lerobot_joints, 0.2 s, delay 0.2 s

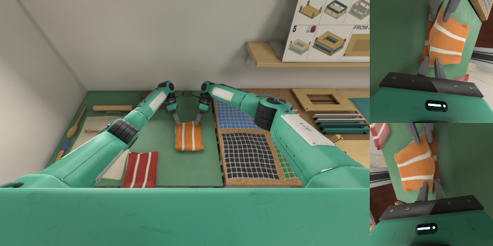R joints 65 11 -91 41 112 -88 -59, 618 -70 809, -54 31 -78, 82 0 -57, 17. L joints 51 0 -39 37 60 -106 -59, 619 41 810, -55 -31 -78, -81 -1 58, 17. Torso joints 727. Base. Head 0 55. Camera 129 0 1507, 57 0 -82, 0 -100 0
{"right_j1.pos": 65.1, "right_j2.pos": 10.5, "right_j3.pos": -91.4, "right_j4.pos": 40.7, "right_j5.pos": 111.6, "right_j6.pos": -88.1, "right_j7.pos": -58.7, "right_grip.pos": 16, "left_j1.pos": 50.6, "left_j2.pos": -0.2, "left_j3.pos": -38.9, "left_j4.pos": 37.1, "left_j5.pos": 60.2, "left_j6.pos": -105.7, "left_j7.pos": -59.2, "left_grip.pos": 16, "t1.pos": 727.0, "forward.pos": 0.0, "left.pos": 0.0, "turn_left.pos": 0.0, "pan.pos": 0.0, "tilt.pos": 55.1}

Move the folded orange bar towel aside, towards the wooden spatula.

{"right_j1.pos": 65.2, "right_j2.pos": 10.0, "right_j3.pos": -91.4, "right_j4.pos": 39.7, "right_j5.pos": 111.6, "right_j6.pos": -88.5, "right_j7.pos": -59.1, "right_grip.pos": 25, "left_j1.pos": 51.4, "left_j2.pos": -0.6, "left_j3.pos": -38.9, "left_j4.pos": 35.5, "left_j5.pos": 60.1, "left_j6.pos": -105.4, "left_j7.pos": -59.9, "left_grip.pos": 25, "t1.pos": 727.0, "forward.pos": 0.0, "left.pos": 0.0, "turn_left.pos": 0.0, "pan.pos": 0.0, "tilt.pos": 55.1}
